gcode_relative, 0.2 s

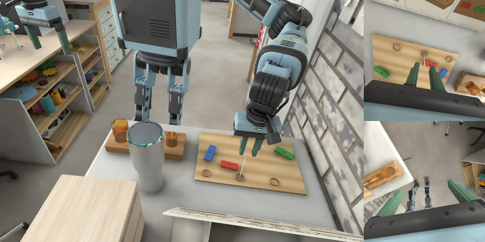R 418 -155 332, 0 0 -100, 0 -100 0, 110. L 443 506 140, 2 -1 -100, 22 -98 1, 25. Base. Camera 915 471 620, -71 -26 -65, -35 94 2

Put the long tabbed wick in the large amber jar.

T2 G91 G1 X-1.0 Y-0.2 Z-11.1
